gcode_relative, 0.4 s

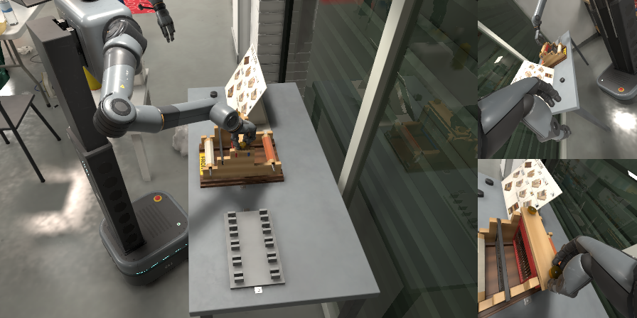R 316 -466 211, 0 0 -100, 99 15 0, 30, tips 16 24 123, 26 69 124, 6 70 125, -13 40 66. L 517 416 247, 8 -9 -99, 16 98 -7, 52, tips 17 -12 124, 27 -81 125, 6 -81 125, -13 -40 66. Base. Camera -321 -1236 1105, 45 56 -70, 78 -63 0

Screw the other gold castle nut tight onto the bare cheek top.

T1 G91 G1 X0.1 Y-2.1 Z-1.3 A0.0 B0.0 C0.0 S10.6
T1 M100 (thumb) 0.5 5.1 -0.2
T1 M100 (index) 0.2 -5.1 0.1
T1 M100 (middle) 0.0 -6.4 -0.7
T1 M100 (ring) 0.1 0.0 0.9
T2 G91 G1 X0.0 Y0.0 Z0.0 A0.0 B0.0 C0.0 S51.9
